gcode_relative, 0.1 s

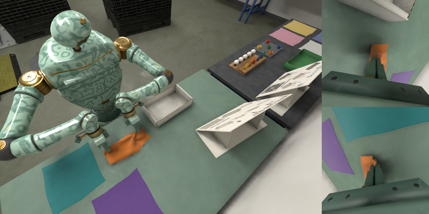R 498 -132 46, 43 0 -90, -90 1 -43, 3. L 502 55 46, 43 0 -91, 91 0 43, 3. Base. Camera 871 -67 818, -45 35 -82, 61 79 0

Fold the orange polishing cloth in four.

T1 G91 G1 X-5.0 Y0.2 Z-3.8 A-0.1 B-1.6 C0.0 S0.0
T2 G91 G1 X-4.8 Y0.1 Z-3.8 A0.1 B-1.8 C0.2 S0.1
